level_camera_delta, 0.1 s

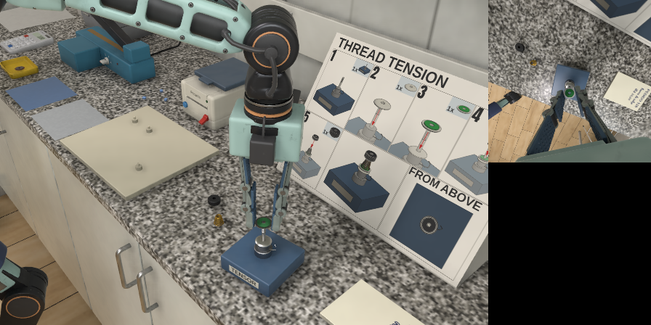R 30 505 575, -1 100 0, 98 1 -18, 26. Base. Camera 621, 0 58 82, 100 0 0

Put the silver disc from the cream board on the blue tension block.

R500502501500500500492
